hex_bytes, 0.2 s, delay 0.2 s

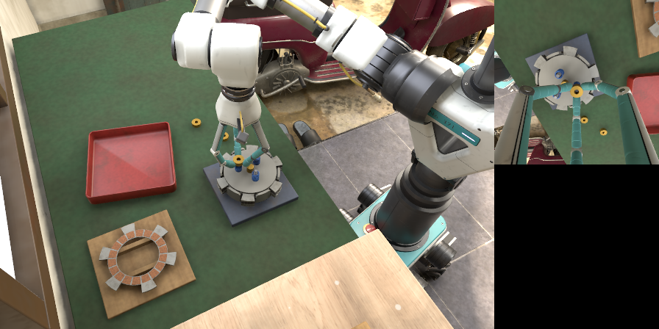R -7 686 513, 0 100 0, -91 0 41, 18, tips 0 -15 199, 13 8 199, -13 8 199. Camera 787, 1 81 59, 100 -2 0

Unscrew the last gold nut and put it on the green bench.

8008008007FC7FE263FC08008008007FF7FE8008067FF806
